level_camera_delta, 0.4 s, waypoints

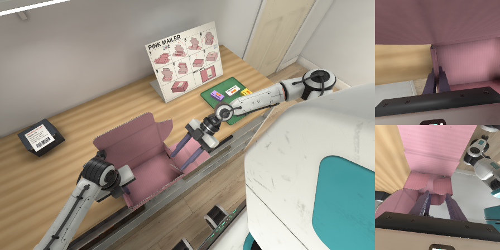R -15 655 258, -61 64 -46, 61 0 -79, 55. L -222 721 150, 0 100 0, 82 0 57, 9. Base. Camera 744, 2 84 54, 100 -3 0

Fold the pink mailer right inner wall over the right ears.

R585511530506498505500 L501506499500500500491 B500500500
